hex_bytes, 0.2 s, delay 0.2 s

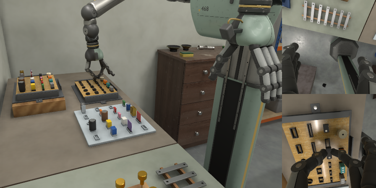R -223 366 1173, 7 100 4, 91 -8 41, 4, tips 0 -12 144, 23 78 145, 0 10 146, -23 84 143. L 228 161 493, 1 100 -1, -55 1 84, 126, tips 0 76 145, 23 -74 147, 0 -74 147, -23 -74 147. Base. Camera 433, 1 37 93, 100 -3 0

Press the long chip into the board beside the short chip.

8017FE812800800800FFF8008008008008008008008008008008008008017FC802800800800000800800800800800800800800800800800800800800800
